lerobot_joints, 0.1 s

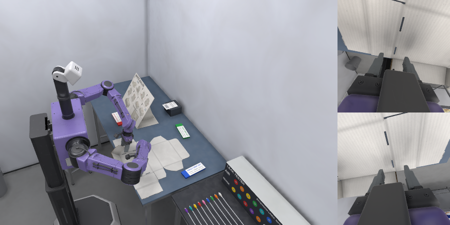R joints 92 47 65 113 -62 -88 84, 391 -170 863, -20 -2 -98, 10 -99 0, 56. L joints 87 33 71 112 -63 -86 109, 362 69 862, -21 -2 -98, 11 -99 0, 56. Torso joints 784. Base. Camera 113 -1267 2222, 31 73 -61, 93 -36 4
{"right_j1.pos": 92.3, "right_j2.pos": 47.0, "right_j3.pos": 65.1, "right_j4.pos": 113.4, "right_j5.pos": -61.6, "right_j6.pos": -88.2, "right_j7.pos": 84.0, "right_grip.pos": 60, "left_j1.pos": 86.8, "left_j2.pos": 33.3, "left_j3.pos": 70.8, "left_j4.pos": 112.2, "left_j5.pos": -63.0, "left_j6.pos": -86.4, "left_j7.pos": 108.8, "left_grip.pos": 60, "t1.pos": 784.4, "forward.pos": 0.0, "left.pos": 0.0, "turn_left.pos": 0.0}

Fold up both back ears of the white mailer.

{"right_j1.pos": 98.2, "right_j2.pos": 52.4, "right_j3.pos": 66.9, "right_j4.pos": 119.7, "right_j5.pos": -67.1, "right_j6.pos": -87.7, "right_j7.pos": 86.3, "right_grip.pos": 72, "left_j1.pos": 94.1, "left_j2.pos": 37.2, "left_j3.pos": 71.6, "left_j4.pos": 119.2, "left_j5.pos": -67.3, "left_j6.pos": -88.7, "left_j7.pos": 114.2, "left_grip.pos": 72, "t1.pos": 784.9, "forward.pos": 0.0, "left.pos": 0.0, "turn_left.pos": 0.0}
